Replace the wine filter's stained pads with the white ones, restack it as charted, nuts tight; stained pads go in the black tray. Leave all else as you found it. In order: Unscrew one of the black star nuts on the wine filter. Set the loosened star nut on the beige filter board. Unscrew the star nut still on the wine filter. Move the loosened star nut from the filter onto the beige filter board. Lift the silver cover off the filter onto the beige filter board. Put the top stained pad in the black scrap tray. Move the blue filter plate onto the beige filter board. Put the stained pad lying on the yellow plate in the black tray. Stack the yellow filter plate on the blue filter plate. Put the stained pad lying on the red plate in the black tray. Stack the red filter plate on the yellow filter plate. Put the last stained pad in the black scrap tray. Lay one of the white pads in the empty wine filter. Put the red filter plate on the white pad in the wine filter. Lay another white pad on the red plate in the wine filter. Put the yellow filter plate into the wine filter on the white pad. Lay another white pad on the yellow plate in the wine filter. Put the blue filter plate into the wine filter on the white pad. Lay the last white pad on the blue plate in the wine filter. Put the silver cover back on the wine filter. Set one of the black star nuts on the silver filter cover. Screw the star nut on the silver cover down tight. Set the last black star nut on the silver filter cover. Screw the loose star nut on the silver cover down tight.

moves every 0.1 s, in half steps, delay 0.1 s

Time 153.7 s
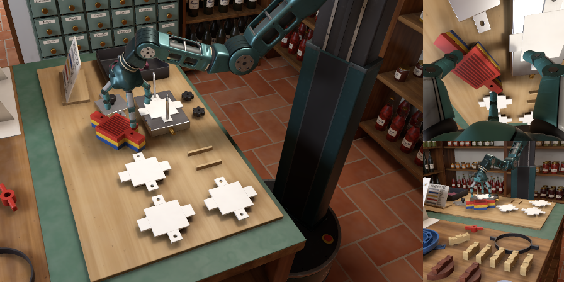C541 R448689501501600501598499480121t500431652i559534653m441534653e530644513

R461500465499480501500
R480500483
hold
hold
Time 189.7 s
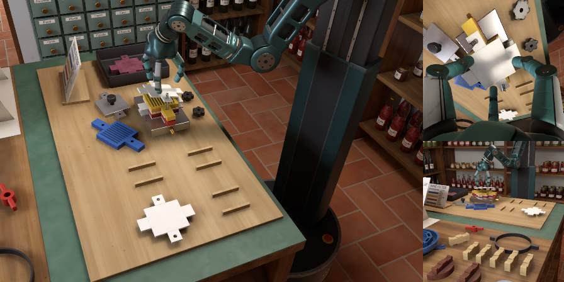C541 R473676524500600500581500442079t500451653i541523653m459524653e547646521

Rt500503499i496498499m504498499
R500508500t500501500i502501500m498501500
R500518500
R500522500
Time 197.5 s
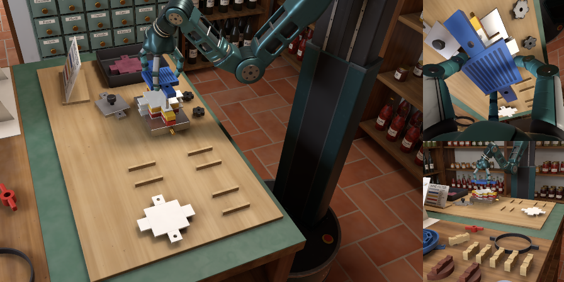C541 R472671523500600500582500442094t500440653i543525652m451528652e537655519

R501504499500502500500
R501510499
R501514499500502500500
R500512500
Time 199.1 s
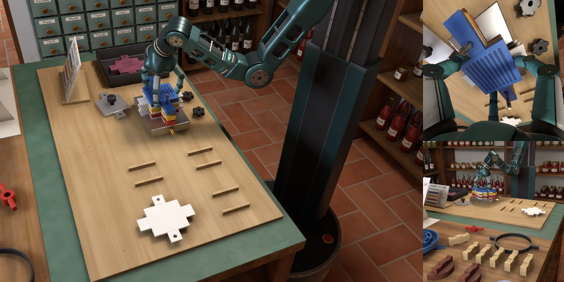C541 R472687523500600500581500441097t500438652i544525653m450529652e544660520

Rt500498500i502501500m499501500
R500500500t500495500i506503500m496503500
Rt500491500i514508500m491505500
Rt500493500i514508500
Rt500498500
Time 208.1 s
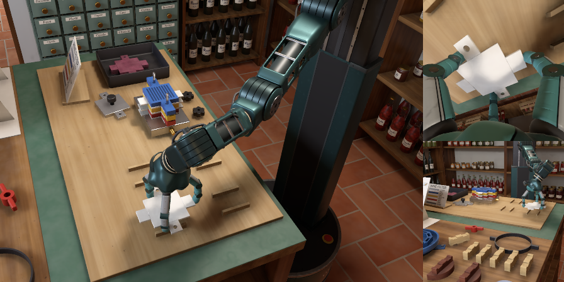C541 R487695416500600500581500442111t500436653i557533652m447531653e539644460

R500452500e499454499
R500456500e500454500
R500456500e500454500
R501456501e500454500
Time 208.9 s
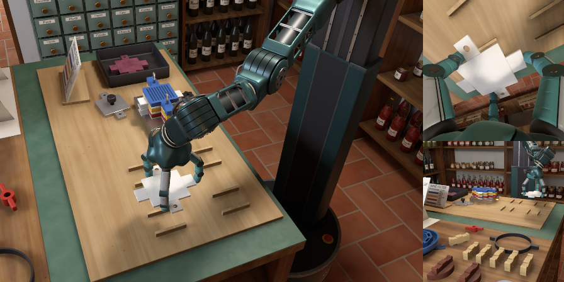C541 R487678416500600500581500442111t500436653i557533652m447531653e539625460

hold
hold
hold
R498488516
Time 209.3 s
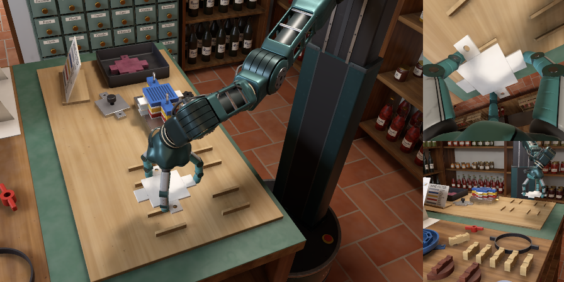C541 R487678416500600500581500442111t500436653i557533652m447531653e539625460

R495480532
R493482559
R492482580501498499500
R488486597501492499500
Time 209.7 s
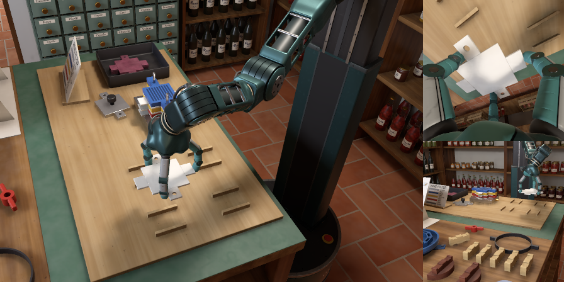C541 R486674425500600500582500442111t500436653i557533652m447531653e539632465

R487486604500484500500
R487488607500480500500
R487488607501480501500
R485492609501484501500
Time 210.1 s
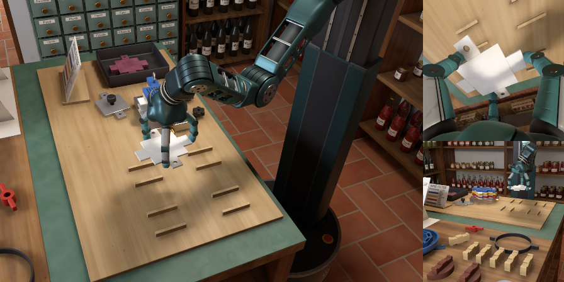C541 R484672448500600500588499452111t500436653i557533652m447531653e539647478

R485492609501488499500
R485494606501492499500
R485494609500494500500
R487496607
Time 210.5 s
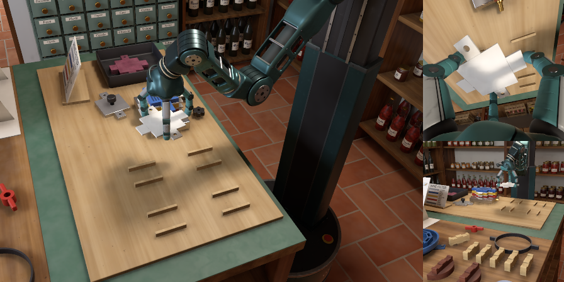C541 R481670471500600500591500459111t500436653i557533652m447531653e538655491

R487498607
R487500607503502500500
R485500609503504500500
R485502609500512500500
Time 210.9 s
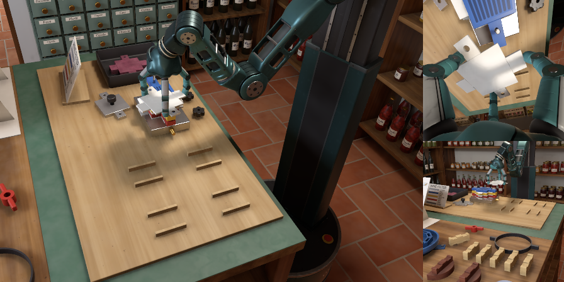C541 R478670495500600500591500459111t500436653i557533652m447531653e536659504

R487504607500518500500
R488506597500524500500
R490510585500526500500
R492516561503518500500
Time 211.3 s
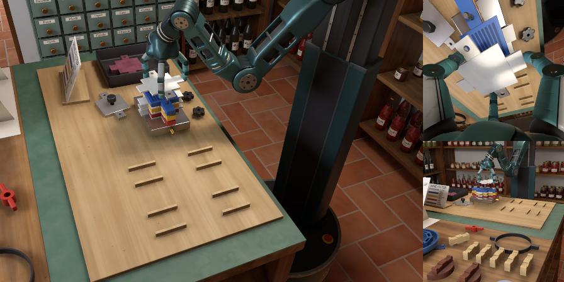C541 R475671517500600499585499447111t500436653i557533652m447531653e535661515

R495518538
R498510516
R499502504
hold
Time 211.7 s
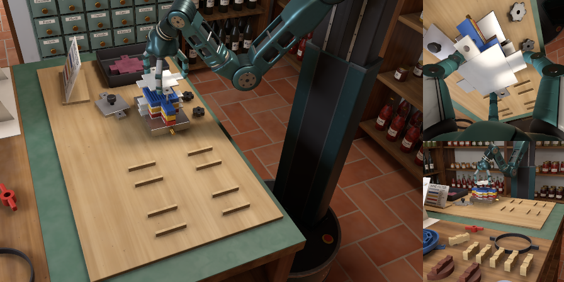C541 R474674524500600501582500442111t500436653i557533652m447531653e536662519

R500500500
hold
R501504499500502500500
R501510499500504500500
R501514499
R500514500
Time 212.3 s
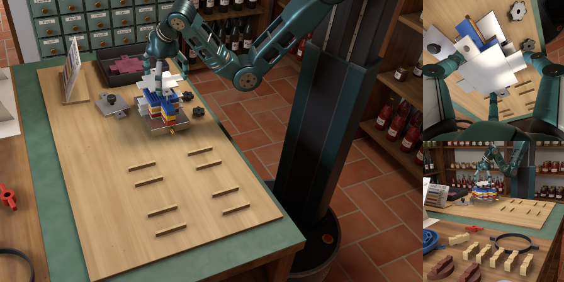C541 R474675524500600501581500441111t500436653i557533652m447531653e536662519

R500508500
hold
R500500500
hold
R500502500
R500512500499500501500
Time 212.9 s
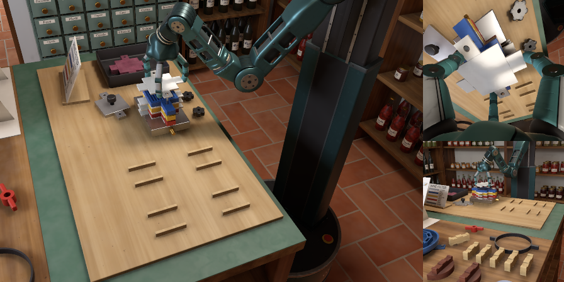C541 R474677524500600501581500441111t500436653i557533652m447531653e537663519

R500522500
R500528500
R500528500
R500524500t500501500i491495501m505497500
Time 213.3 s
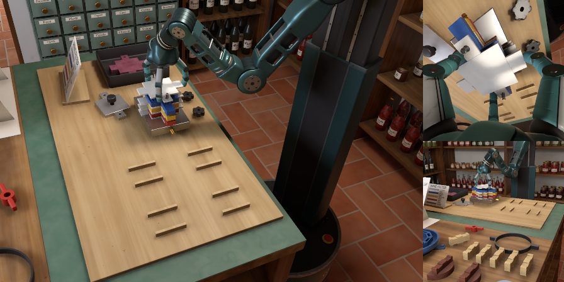C541 R474682524500600500581500441111t500436653i557533652m447531653e540665520

R500520500t500494499i501500501m495503500
Rt500489499i507504500m487508499
Rt500489499i508505500m485508499
R500500500
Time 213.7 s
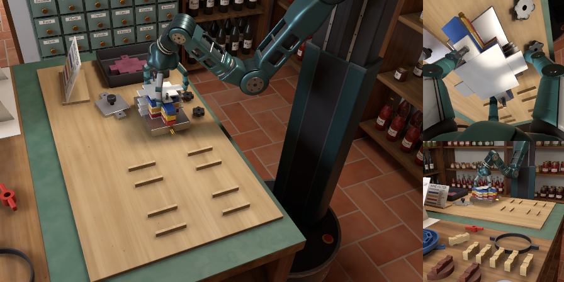C541 R474685524500600500581500441124t500428653i561535653m440534653e542666520

Rt500498500m496502500
hold
Rt500501500m501500500
R500496500t500507500i498499500m502499500
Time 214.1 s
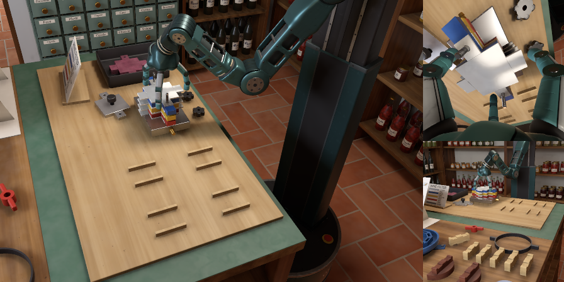C541 R474685524500600500581500441135t500424653i565538653m434538653e542666520

R500478500t500512500i493496500m507496500
R496456501t500511500i490494500m510494500
R476448504500496500500t500507500i490495500m510494500
R450450509500494500500t500504500i490494500m510494500
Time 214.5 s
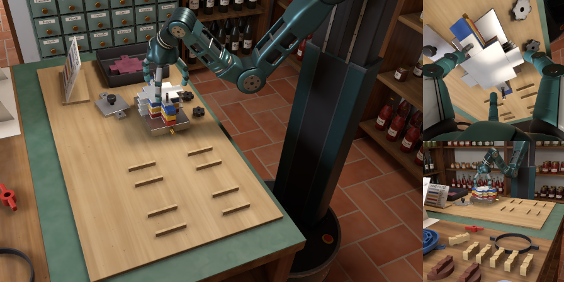C541 R473679524500600500581500441115t500436653i558533653m442533653e539664520

R429456516501492499500t500503500i490494500m510494500
R413460520500490500500t500505500i490494500m510494500
R406466521500488500500t500507500i490494500m510494500
R405470520500488500500t500508500i490494500m510494500
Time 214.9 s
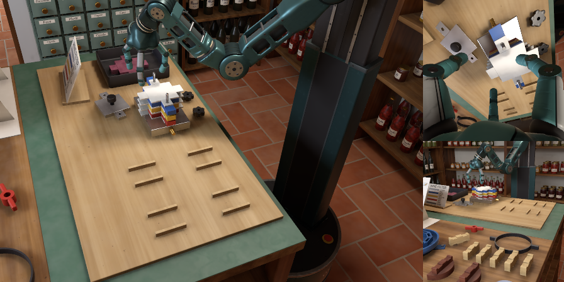C541 R457670528501600500585500447094t500441653i546527653m454527653e526654521

R405476520499488501500t500508500i490494500m510494500
R405482520500490503500t500508500i489494500m510494500
R416496517500492503500t500510500i489494500m511494500
R435514513500492503500t500512500i494497500m510494500
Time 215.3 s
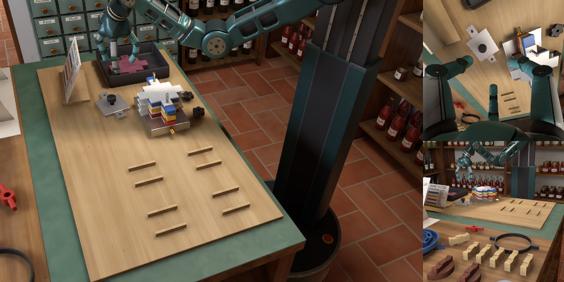C541 R437665532501600500589499454069t500451653i534520653m466520653e513638524

R463544508t500512500i495497500m505497500
R487570501t500512500i496498500m503498500
R499588499t500502500i495497499m504498499
R501594499t500504498i491495497m509495497
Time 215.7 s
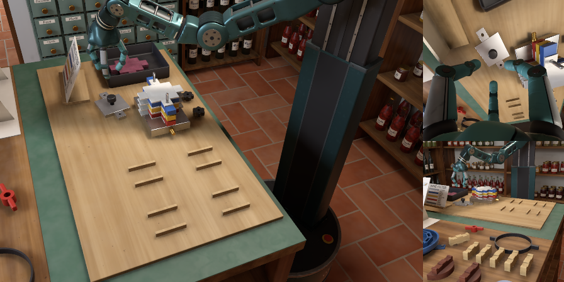C541 R430676534501600500590499456048t500466653i527516653m473516653e509633526

R501578499t500504500i500500499m501500500
R500556500t500505499i497498499m502499499
R500528500t500500501i504502502m496502502
Rt500501500i503502501m497502501
